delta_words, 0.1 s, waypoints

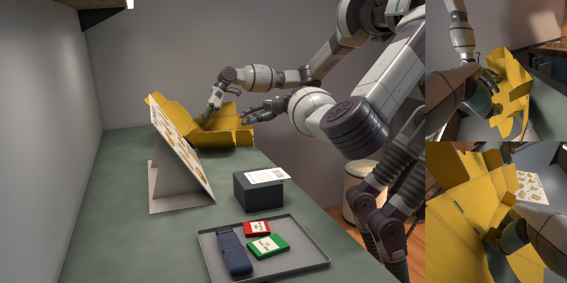R -73 435 1586, -60 80 5, -8 0 -100, 0, tips 20 48 152, 26 65 153, 6 66 154. L 106 373 1323, -93 36 8, -8 2 -100, 30, tips 21 -33 153, 30 -83 155, 6 -83 155. Base. Camera 489, -2 32 95, 100 8 0

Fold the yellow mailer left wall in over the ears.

R left 1 down 4 tipright 1t507531485i503479490m501491495 L left 5 down 22 cw 1 close 9t500497500i500504500m500504500 B500500500
